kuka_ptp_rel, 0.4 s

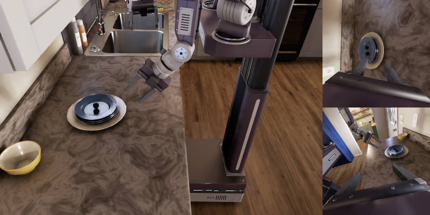R joints 17 50 99 57 77 33, 418 -73 230, -9 88 -47, 100 7 -7, 110. L joints 45 45 130 120 39 -84, 429 357 129, 65 -12 -75, -74 13 -66, 58. Torso joints 839. Camera 317 1109 665, 1 -78 -62, -100 -2 0

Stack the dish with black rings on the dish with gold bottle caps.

R: PTP_REL {A1 -0.08, A2 0.14, A3 -0.28, A4 0.01, A5 0.05, A6 0.19}
L: PTP_REL {A1 6.49, A2 -13.27, A3 6.25, A4 -15.48, A5 -2.28, A6 11.55}
L: GRIP(110.0)
